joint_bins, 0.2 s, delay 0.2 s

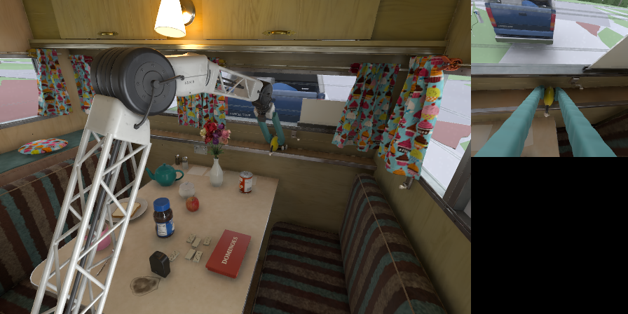R joints 8 22 81 10 32 -14, 1166 -117 237, 72 -1 -70, -1 -100 0, 37. Torso joints 12. Camera 35 -445 639, 82 41 -41, 46 -89 2

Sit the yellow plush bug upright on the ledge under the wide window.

128 128 128 128 128 128 110 128
